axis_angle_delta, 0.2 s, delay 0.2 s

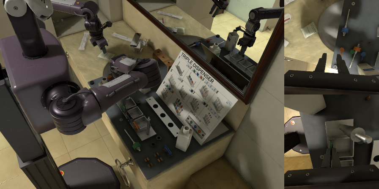R 382 76 78, 0 0 -100, 100 0 0, 3. L 414 382 226, 23 19 -95, 11 -98 -17, 27. Base. Camera 31 -716 1080, 35 58 -73, 87 -50 1

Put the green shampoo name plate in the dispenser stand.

right position: 0.0 -0.1 -1.0; rotation: 0.89 0.45 0.00 0.1; gripper: 1.4
left position: 0.0 0.0 0.0; rotation: 0.78 -0.62 0.08 0.1
base: 0.0 0.0 0.0
